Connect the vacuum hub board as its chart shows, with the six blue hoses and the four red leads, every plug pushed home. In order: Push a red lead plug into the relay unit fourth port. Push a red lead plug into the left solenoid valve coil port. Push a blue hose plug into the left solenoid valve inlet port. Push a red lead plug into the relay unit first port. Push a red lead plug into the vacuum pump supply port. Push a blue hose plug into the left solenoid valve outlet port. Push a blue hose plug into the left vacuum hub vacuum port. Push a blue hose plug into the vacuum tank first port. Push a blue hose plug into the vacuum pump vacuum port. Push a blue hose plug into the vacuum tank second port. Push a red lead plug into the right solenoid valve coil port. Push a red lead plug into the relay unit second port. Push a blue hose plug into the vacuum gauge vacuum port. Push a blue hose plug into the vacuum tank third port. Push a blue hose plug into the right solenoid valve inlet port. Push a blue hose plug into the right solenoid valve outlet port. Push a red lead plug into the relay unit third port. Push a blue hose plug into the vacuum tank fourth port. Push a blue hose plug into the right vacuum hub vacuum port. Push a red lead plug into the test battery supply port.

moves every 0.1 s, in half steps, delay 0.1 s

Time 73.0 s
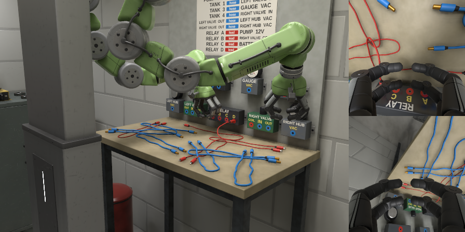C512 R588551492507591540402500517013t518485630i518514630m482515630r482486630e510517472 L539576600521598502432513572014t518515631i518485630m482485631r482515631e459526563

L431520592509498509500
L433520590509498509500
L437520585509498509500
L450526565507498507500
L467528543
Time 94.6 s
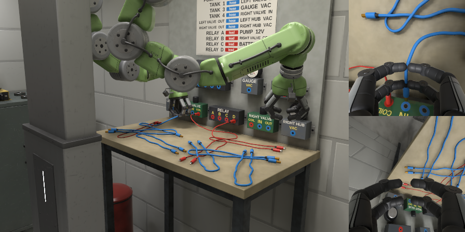C512 R589552492507591540402500517013t518485630i518514630m482515630r482486630e510517472 L512583630515598485432521570000t518508631i518492631m482490631r482509630e452522580

L511498511
L510498511
L508498511504500497500
L507496509t500490493i500515490m500514491r500487491
Lt500489492i500517488m500517489r500485489
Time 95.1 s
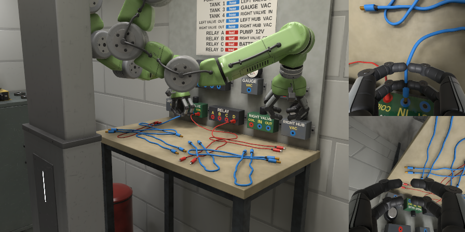C512 R588551492507591540402500517013t518485630i518514630m482515630r482486630e510517472 L514583632514598486432520571000t518508631i518492631m482490631r482509630e455520583

Lt500487492i500520487m500519488r500482488
Lt500486490i500522484m500521486r500480486
Lt500484489i500524482m500523484r500478484
Lt500484488i500524481m500524483r500478483
L507492509
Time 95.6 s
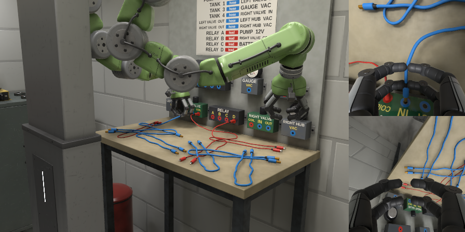C512 R588551492507591540402500517013t518485630i518514630m482515630r482486630e510517472 L514583632515598486432520571000t518508630i518492631m482490630r482508630e455520582

L507490507
L505486505
L507488507
hold
L509492509
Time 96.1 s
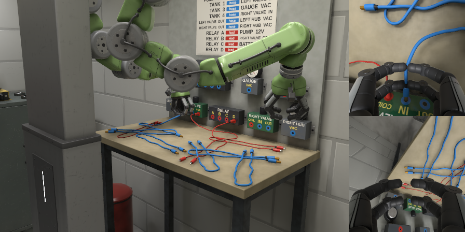C512 R588551492507591540402500517013t518485630i518514630m482515630r482486630e510517472 L514582632515598486432520571000t518508630i518492631m482490630r482508630e455520582

hold
hold
hold
hold
hold
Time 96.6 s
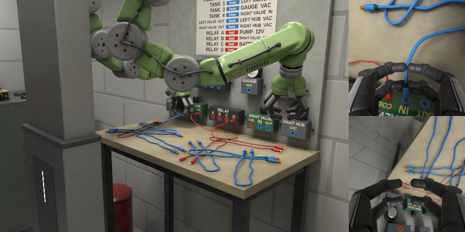C512 R588551492507591540402500517013t518485630i518514630m482515630r482486630e510517472 L514582632515598486432520571000t518508630i518492631m482490630r482508630e455520582

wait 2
L505490505
L505486505
L505488505
L507490507
hold
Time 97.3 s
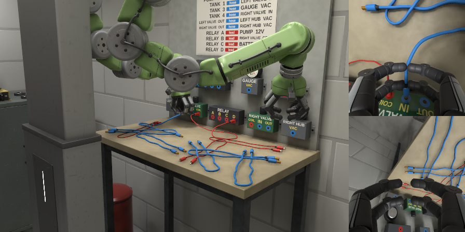C512 R588551492507591540402500517013t518485630i518514630m482515630r482486630e510517472 L514581632515598486432520570000t518508630i518492631m482490630r482508630e455519582

hold
hold
hold
hold
hold
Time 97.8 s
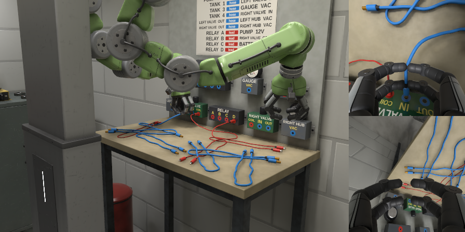C512 R588551492507591540402500517013t518485630i518514630m482515630r482486630e510517472 L514581632515598486432520570000t518508630i518492630m482490630r482508630e455519583

hold
L504490503
L503486504
L504488503
L504492503
L504492503
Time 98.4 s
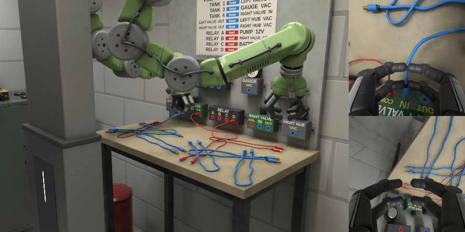C512 R589552492507591540402500517013t518485630i518514630m482515630r482486630e510517472 L515580633515598486432520570000t518508630i518492630m482490630r482509630e455519583

hold
hold
hold
hold
hold
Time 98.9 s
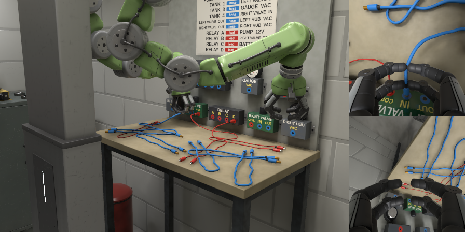C512 R588551492507591540402500517013t518485630i518514630m482515630r482486630e510517472 L515580633515598486432520570000t518507630i518492630m482490630r482509630e455519583

hold
hold
L505500505501500496500
L509506507503500496500
L513504510
L518496514
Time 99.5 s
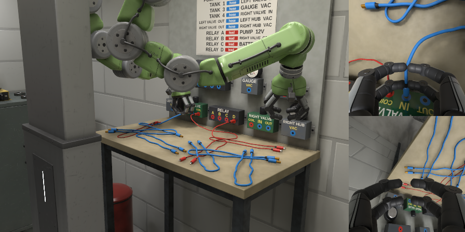C512 R588551492507591540402500517013t518485630i518514630m482515630r482486630e510517472 L515581633516598487432520571000t518508630i518492630m482490630r482508630e455519583

L518492518
L521486519501498496500
L525484523
L530482526
L534480532
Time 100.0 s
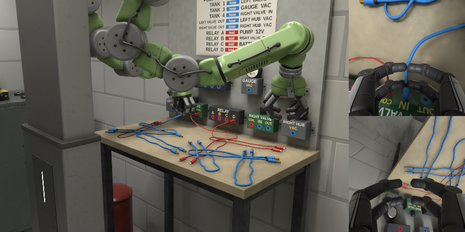C512 R588551491507591540402500517013t518485630i518514630m482515630r482486630e510517472 L516582634516598487432520570000t518508630i518492630m482490630r482509630e457518584

L537480533
L530484526
L514488512r500477482e500504500
L504492503e491512493
L498496498e491512491
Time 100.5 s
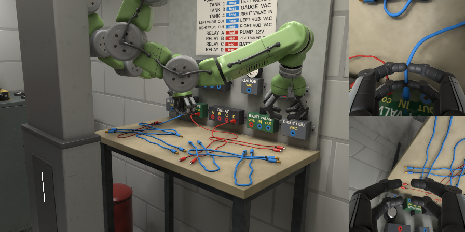C512 R588551492507591540402500517013t518485630i518514630m482515630r482486630e511517472 L517582635517598487432521570000t518508630i518492631m482490631r482509631e457518585

L496498499
L498496498
hold
hold
Li500524482
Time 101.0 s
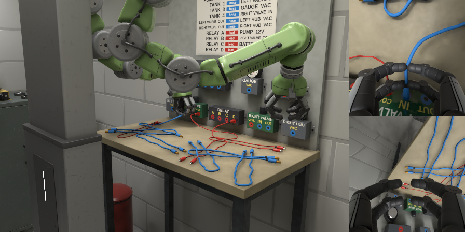C512 R589552492507591540402500517013t518485630i518514630m482515630r482486630e511517472 L517582634517598488432521570000t518508630i518492631m482491630r482509630e456520583

L498494498t501489492i500518487m500517488r500483488
L498492498t501499498i500504496m500505496r500496496
L494488497t500506500i500494500m500496500r500505500
L485472492t500507500i500492500m500494500r500506500
L472456486t500507500i500492500m500494500r500506500
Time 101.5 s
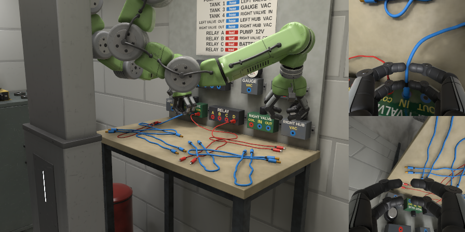C512 R589552492507591540402500517013t518485630i518514630m482515630r482486630e510517472 L516581634517598488432521570006t518511630i518490630m482489630r482511630e455520583

L445462479505492505500t500503500i500496500m500497500r500503500
L418478479508482511500i500499500m500499500r500501500
L403506499513472520500
L400528523516466528500t500499500
L402542537516464532500
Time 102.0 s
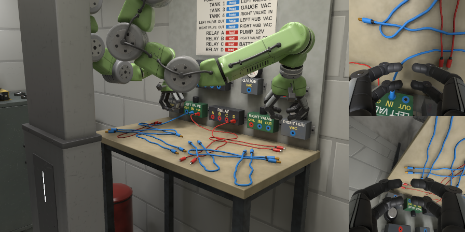C512 R588551492507591540402500517013t518485630i518514630m482515630r482486630e510517472 L499576632509600497421509561015t518516630i518484630m482485630r482515630e446524574

L408544538514464530500
L429542530511470525500
L454538518506480517500
L479524507503490510500
L492508501
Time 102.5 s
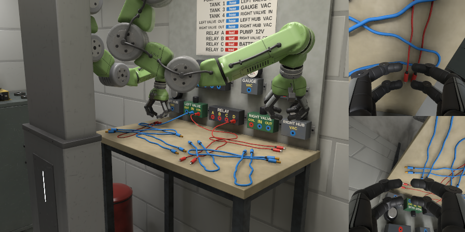C512 R588552492507591540402500517013t518485630i518514630m482515630r482486630e510517472 L480586639488599505409487539014t518515630i518485630m482485630r482515630e443527573

L498500498
hold
hold
hold
Re498490500 L494516501489512495500t500501500e500486512
L490534503481520494500
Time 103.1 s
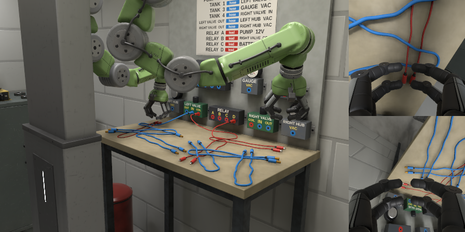C512 R588552492507591540402500517013t518485630i518514630m482515630r482486630e510517472 L480587639487599505409486539014t518515630i518485630m482485630r482515630e443527573

L490542503485518496500
L494540501494508497500
L496522501498502498500
hold
hold
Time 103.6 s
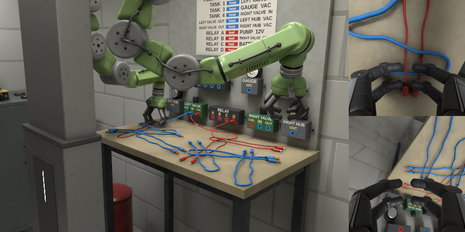C512 R588552492507591540402500517013t518485630i518514630m482515630r482486630e510516472 L479595640490599496413493549015t518516630i518485630m482485630r482515630e443526577

Lr500501500
Lr500501501
hold
Lr500501501
Lr500501501
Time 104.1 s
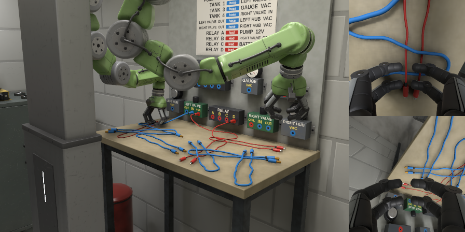C512 R588552492507591540402500517013t518485630i518514630m482515630r482486630e510516472 L479595639490599497413493549015t518516630i518485630m482485630r482515630e443526577

Lt500495500i500505500m500505500r500496500
L500502500r500495500
L500504500i500505500r500495500
Lt500497500i500505500m500505500r500495500
Lt500497500i500505500m500505500r500496500
